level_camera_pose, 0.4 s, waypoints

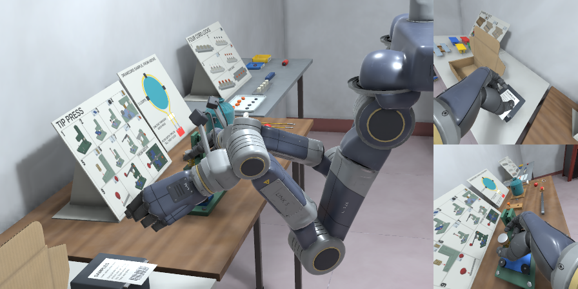R -99 569 1565, -80 53 27, 32 -1 95, 27, tips 15 18 124, 15 75 125, 6 44 73, -10 40 62, -22 39 56. L -170 503 1086, -54 61 57, 73 0 69, 19, tips 15 -23 125, 15 -71 125, 6 -44 74, -10 -40 66, -22 -39 60. Base. Camera 714, -2 33 94, 100 6 0
R475642641420553527532499595027t500500500i500500500m500500500r500500500l500500500 L457626522446561557573500569019t500500500i500500500m500500500r500500500l500500500 B500500500

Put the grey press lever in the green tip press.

R485636638420553527532499595027m500500501r500500503l501500503 Li500501500
